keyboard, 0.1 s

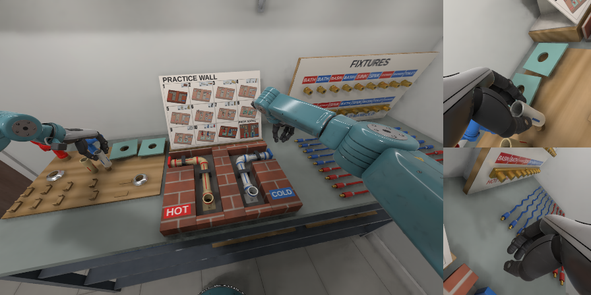R 251 409 491, 3 100 -1, 96 -2 28, 11, tips 16 34 124, 24 60 125, 7 60 125. L -461 397 391, -1 100 0, -18 0 -98, 21, tips 15 -28 124, 24 -64 125, 6 -64 125. Base. Head 0 43. Camera 507, 0 68 73, 100 0 0

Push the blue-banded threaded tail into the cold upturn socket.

L> d24 r2 s5 e1 x15
